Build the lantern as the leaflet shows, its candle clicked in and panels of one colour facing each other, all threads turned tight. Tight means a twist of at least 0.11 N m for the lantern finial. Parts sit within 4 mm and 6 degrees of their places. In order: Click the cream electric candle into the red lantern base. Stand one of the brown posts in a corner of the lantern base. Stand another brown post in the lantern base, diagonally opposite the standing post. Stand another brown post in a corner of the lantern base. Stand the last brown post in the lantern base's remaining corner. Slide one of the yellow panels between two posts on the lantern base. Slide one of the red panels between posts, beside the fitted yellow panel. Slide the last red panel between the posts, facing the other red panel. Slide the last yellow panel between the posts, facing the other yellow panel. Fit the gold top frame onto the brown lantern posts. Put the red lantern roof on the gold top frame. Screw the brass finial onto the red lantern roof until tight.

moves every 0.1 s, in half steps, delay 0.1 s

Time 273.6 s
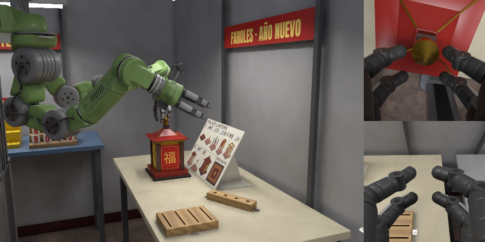C510 R515539508581550530535500406017t518483647i518517646m482517646r482483647e405549517 L475574684501600500553500415041t519528646i518471646m482471646r482528646e407527649

L500500496500476500500t500489500i500511500m500511500r500490500
L498498501500496500500t500497499i500504499m500505499r500495499
Lt500489496i500518494m500518494r500482494
Lt500477489i500533484m500531484r500469484
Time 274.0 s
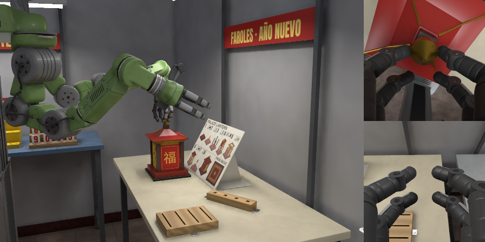C510 R515539508581550530535500406017t518483647i518517646m482517646r482483647e404549517 L475574683500600500569500427029t519522646i518477646m482480646r482520646e407525649

L496498502500508500500t500469484i500542476m500538477r500462476
L494498505500546500500i500540477m500525484r500475483
Re502498499 L492498511500586500500t500467483i500543475m500526484r500474484e502522508
Re502496499 L491498513500604500500t500468484e505528511
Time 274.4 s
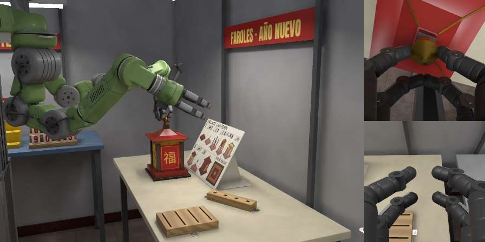C510 R515539508581550530535500406017t518483647i518517646m482517646r482483647e404549517 L475574684500600500551500414025t519520645i518479645m482495639r482505639e407525649

L494496516499608498500
L499498516500610500500
L500498515500610500500
L502498514500610500500
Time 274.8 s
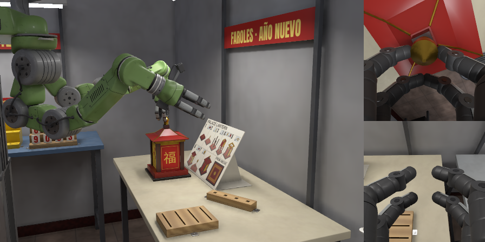C510 R515539508581550530535500406017t518483647i518517646m482517646r482483647e404549517 L474574688500600500473500404025t519520645i518479645m482495640r482505640e408530651

Re502498499 L506498513500610500500e518516516
Re502496499 L511498510500610500500e519510513
L512498508500610500500e516498510
Re502500499 L512498503500610500500e518500509
